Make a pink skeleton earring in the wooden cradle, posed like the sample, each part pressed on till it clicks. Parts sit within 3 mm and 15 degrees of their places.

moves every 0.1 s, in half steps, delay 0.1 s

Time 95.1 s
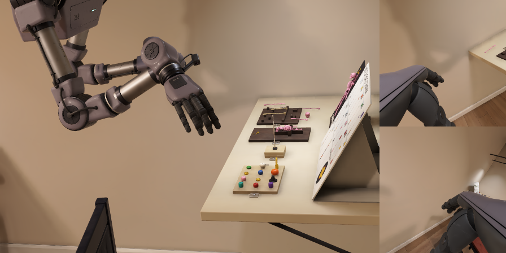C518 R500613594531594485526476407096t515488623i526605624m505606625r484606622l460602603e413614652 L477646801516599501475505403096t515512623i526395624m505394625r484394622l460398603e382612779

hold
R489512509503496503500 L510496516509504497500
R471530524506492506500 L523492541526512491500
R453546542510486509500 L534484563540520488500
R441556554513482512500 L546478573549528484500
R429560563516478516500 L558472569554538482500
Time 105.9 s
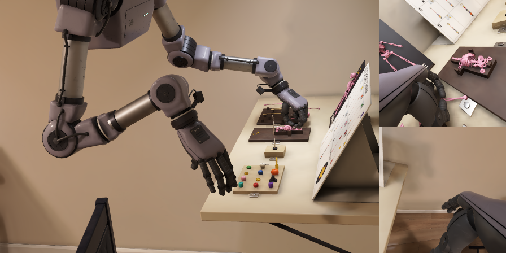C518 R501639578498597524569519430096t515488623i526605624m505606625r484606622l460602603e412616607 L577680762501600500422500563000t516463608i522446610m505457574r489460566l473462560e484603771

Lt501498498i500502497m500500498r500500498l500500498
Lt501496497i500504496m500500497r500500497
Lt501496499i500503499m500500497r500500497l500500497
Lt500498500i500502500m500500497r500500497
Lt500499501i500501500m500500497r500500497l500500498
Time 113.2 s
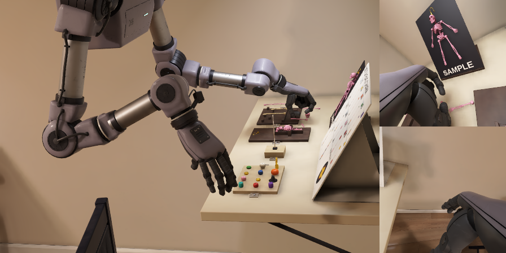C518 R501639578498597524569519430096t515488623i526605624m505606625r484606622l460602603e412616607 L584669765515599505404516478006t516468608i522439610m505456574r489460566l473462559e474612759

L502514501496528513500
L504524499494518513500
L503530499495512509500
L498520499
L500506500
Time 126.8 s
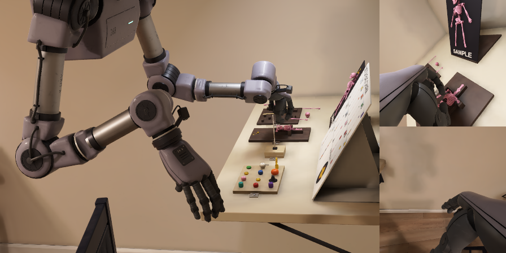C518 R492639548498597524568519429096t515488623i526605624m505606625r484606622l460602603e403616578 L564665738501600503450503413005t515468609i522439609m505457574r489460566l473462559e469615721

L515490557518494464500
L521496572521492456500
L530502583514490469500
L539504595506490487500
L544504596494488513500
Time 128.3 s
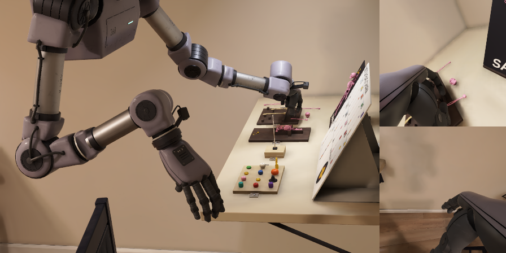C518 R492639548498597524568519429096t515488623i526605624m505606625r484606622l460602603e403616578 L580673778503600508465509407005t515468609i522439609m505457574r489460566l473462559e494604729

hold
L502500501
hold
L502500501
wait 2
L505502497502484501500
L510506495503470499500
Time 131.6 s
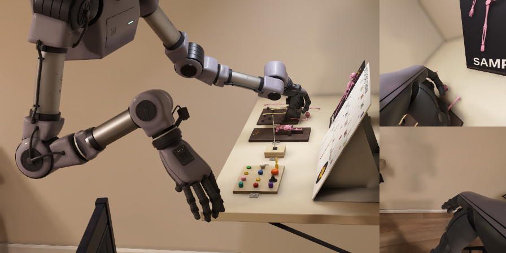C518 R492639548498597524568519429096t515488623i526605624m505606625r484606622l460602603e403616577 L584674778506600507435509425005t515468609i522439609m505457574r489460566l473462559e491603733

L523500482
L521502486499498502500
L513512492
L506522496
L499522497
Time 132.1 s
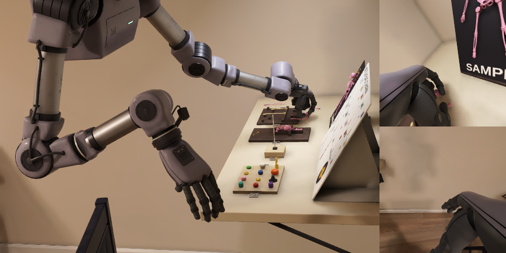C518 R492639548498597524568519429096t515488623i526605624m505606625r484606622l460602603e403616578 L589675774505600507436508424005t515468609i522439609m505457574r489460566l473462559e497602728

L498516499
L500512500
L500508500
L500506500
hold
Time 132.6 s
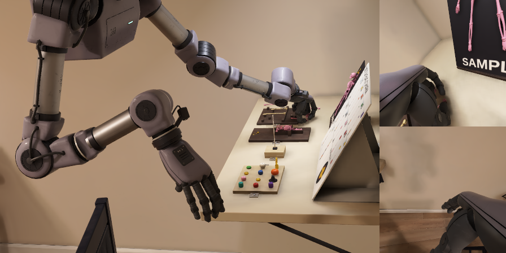C518 R492639548498597524568519429096t515488623i526605624m505606625r484606622l460602603e403616578 L589679774505600507436509424005t515468609i522439609m505457574r489460566l473462559e500602725

hold
Lt500499500i500501500
Lt500496500i499505500
hold
Lt500496500i499505500
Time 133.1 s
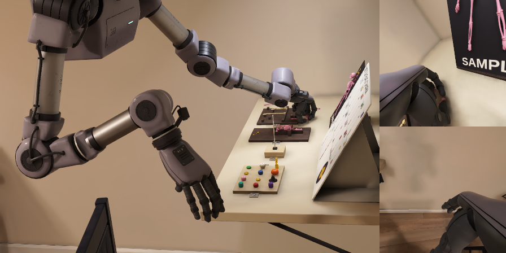C518 R492639548498597524568519429096t515488623i526605624m505606625r484606622l460602603e403616577 L589680774505600507436508424002t515466608i522442609m505457574r489460566l473462559e501601725

Li499505500
Lt500498500i499505500
Lt500501500i500500499
Lt501498499i500502498m500500498r500500499l500500499
Li500503497m500500497r500500497l500500497
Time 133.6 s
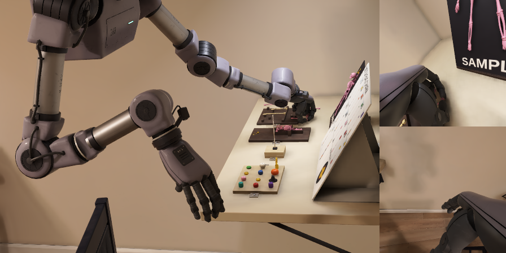C518 R492639548498597524568519429096t515488623i526605624m505606625r484606622l460602603e403616577 L589680774505600507436508424000t515464608i521446610m505457574r489460566l473462559e501601725

Lt501496499m500500497
Li500503499m500500497r500500497l500500498
Lm500500497r500500497l500500498
Lt500497499m500500497l500500498
Li500504498m500500497r500500497l500500498
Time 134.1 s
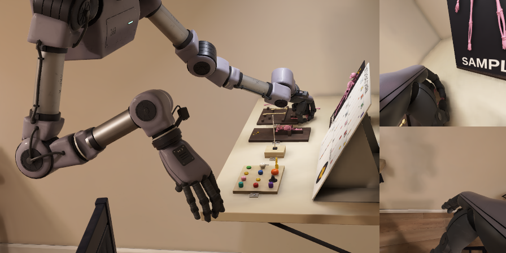C518 R492639548498597524568519429096t515488623i526605624m505606625r484606622l460602603e403616577 L589680774505600507436509424000t516463608i521447609m505457569r489460561l473462555e501601725

L500496500m500500497r500499498l500499498
L500488500
L499484502m500499498r500499499l500499499
L499482502i500503499r500499499l500499499
L500480500t501498499i500502499m500499500r500499500l500499500
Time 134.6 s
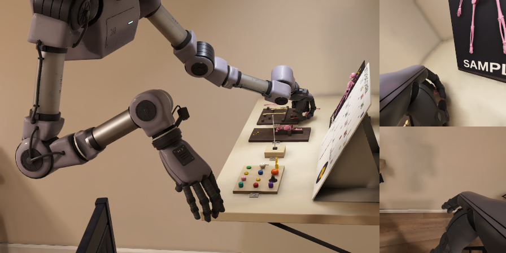C518 R492639548498597524568519429096t515488623i526605624m505606625r484606622l460602603e403616577 L589677774505600507436509424000t515463608i521447609m505456565r488459558l473461553e499602726

L500480500m500500502r500500501l500500501
L499488502r500500502
Lm500501502l500501501
hold
L501500498
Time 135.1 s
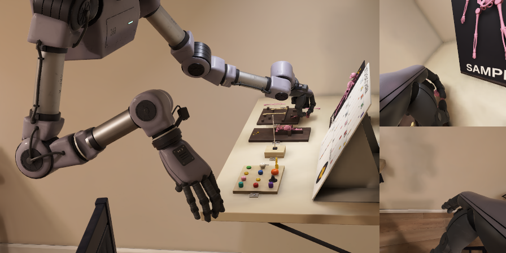C518 R492639548498597524568519429096t515488623i526605624m505606625r484606622l460602603e403616577 L589674774505600507436509424000t515464608i521447609m505456567r488458560l473461554e496602728

L501496498
L503482497501500498500
L504466495501504496500
L508464482504512493500
L517472468506520489500
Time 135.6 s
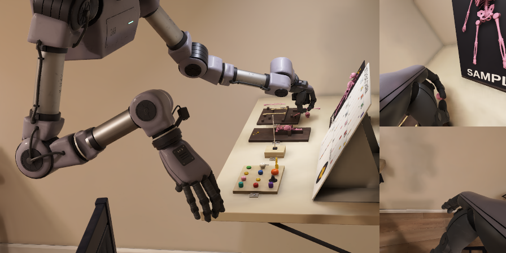C518 R492639548498597524568519430096t515488623i526605624m505606625r484606622l460602603e403616577 L590669773508599508434511426000t515464608i521447609m505456567r488458560l473462554e494603730

L524492459504524495500
L526508458499526504500
L524528466496522507500
L516542478495516509500
L508540488
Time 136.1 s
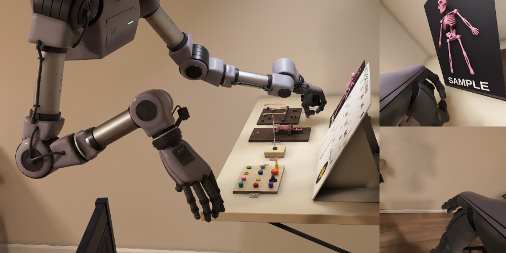C518 R492639548498597524568519429096t515488623i526605624m505606625r484606622l460602603e403616578 L596671763509599506420511441000t515464608i521447609m505456567r488458560l473462554e494604727

L504534493499502502500t501497499i500503499
L501526498t501496499m500500499r500500499
L500518500l500499499
L500514500i500504498m500499498
L500510500r500500499
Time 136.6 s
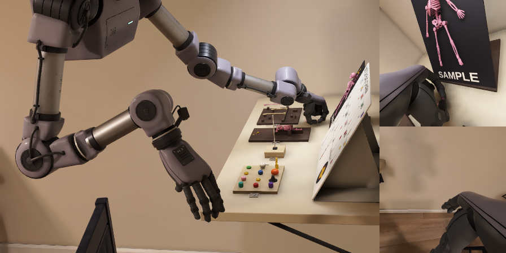C518 R492639548498597524568519429096t515488623i526605624m505606625r484606622l460602603e403616578 L597678762507600505419509443000t515463608i521447610m505456567r488458559l473461553e501602722

hold
hold
L500500500t501496498m500500499r500500499l500500499
hold
Lt501497498i500503498
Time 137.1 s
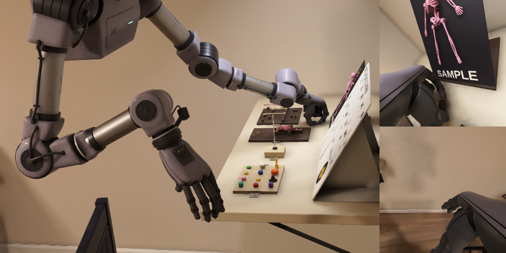C518 R492639548498597524568519429096t515488623i526605624m505606625r484606622l460602603e403616577 L597679762507600505419509443000t515463608i521447610m505455565r488458558l472461552e502602721

Lt500499500i500501500
Lt500501500i500499500m500500501r500500501l500500501
hold
Lt500501500i500499500
Lt500501500i500499500
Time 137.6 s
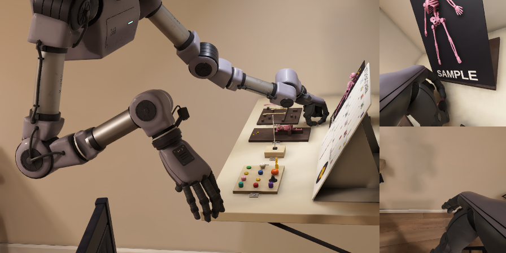C518 R492639548498597524568519429096t515488623i526605624m505606625r484606622l460602603e403616577 L597679762507600505419509443000t515464608i521446610m505455565r488458558l472461553e502602721

Lt500503500i500497500
Lt501505500i501493499m500501502r500501502l500501502
Lm500501505r500501505l500501504
Lt500501500m500500506r500501505l500501504
Lt500499500i500499500m500500505r500501504l500501504
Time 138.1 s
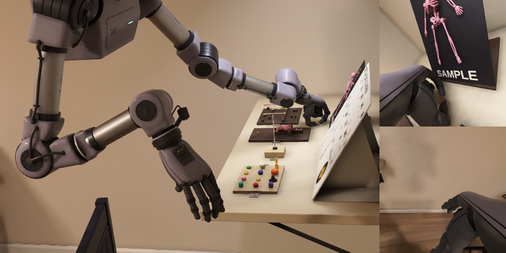C518 R492639548498597524568519429096t515488623i526605624m505606625r484606622l460602603e403616577 L597679762507600505419509443006t516469608i522439609m505457569r489459562l473462556e502602721

Lm500500504r500500503
Lr500500502
Ll500500501
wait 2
L500492500
L499482502
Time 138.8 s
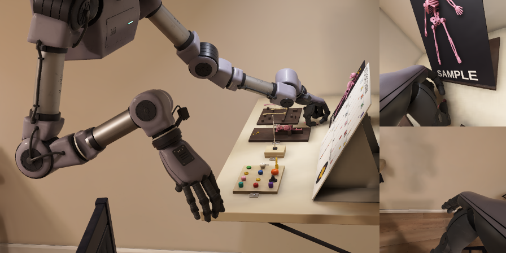C518 R492639548498597524568519429096t515488623i526605624m505606625r484606622l460602603e403616577 L597679762507600505419509443005t515468608i522439609m505456574r489460566l473462560e502602721

L497466503501498498500
L495452503502494494500
L485450506505482485500
L475460511507470477500
L468480515504458482500
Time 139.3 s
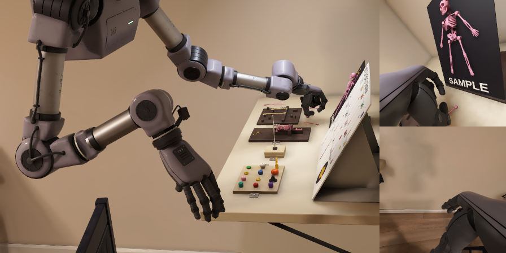C518 R492639548498597524568519430096t515488623i526605624m505606625r484606622l460602603e403616577 L595668763515598509426517435005t515468608i522439609m505456574r489460566l473462560e493605727

L469500517495452496500
L477516518490458511500
L484530516489468520500
L491536508493480516500
L496532501497490510500
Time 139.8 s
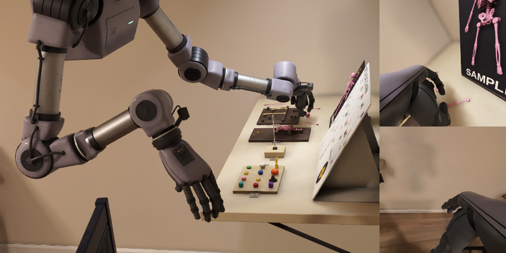C518 R492639548498597524568519429096t515488623i526605624m505606625r484606622l460602603e403616578 L588671768507599509452511413005t515468608i522439609m505456574r489460566l473462560e494605725

L496520499
hold
L499500502
hold
L502502501
L508504502500510500500
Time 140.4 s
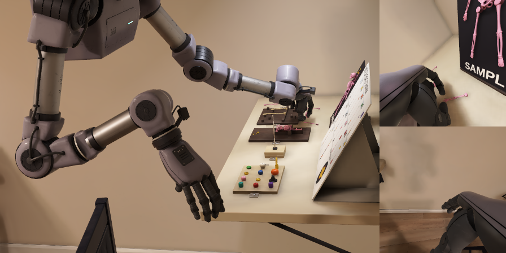C518 R492639548498597524568519429096t515488623i526605624m505606625r484606622l460602603e403616577 L587675768504600508455509411005t515468608i522439609m505456574r489460566l473462560e498604722

L512508502500522500500
L513510504500528500500
L514510502498528499500
L508510501498516499500
L502512501
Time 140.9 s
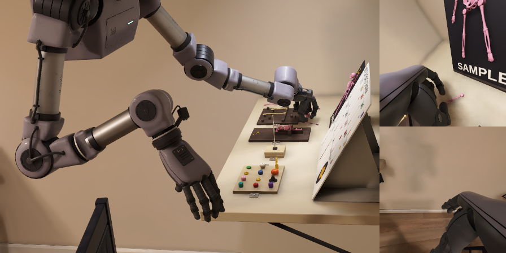C518 R492639548498597524568519429096t515488623i526605624m505606625r484606622l460602603e403616577 L590677768505600507439509421005t515468608i522439609m505456574r489460566l473462560e498603724

L501514498
L501512498
L500508500
L499506502
hold
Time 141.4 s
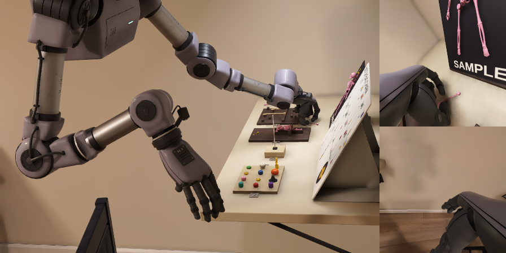C518 R492639548498597524568519429096t515488623i526605624m505606625r484606622l460602603e403616577 L591680768506600506437509423005t515468608i522439609m505456574r489460566l473462560e501603722

hold
Li500501500
L498502499t500496501i499504500
hold
Li499505501
Lt500497500i499505500
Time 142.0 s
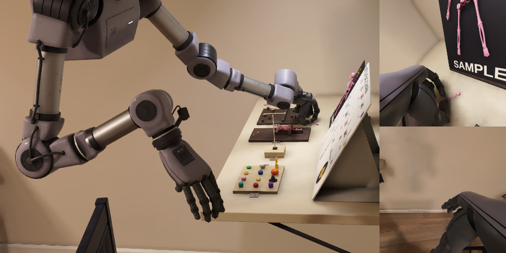C518 R492639548498597524568519429096t515488623i526605624m505606625r484606622l460602603e403616577 L591680768506600506437508423000t515465608i522442609m505456574r489460566l473462560e501603722

Li499505500
Lt500497501i499505500
Lt500497501i500504500
L497500501t500501500i500501499
L497496501t501498498i500503497m500500499r500500499l500500499
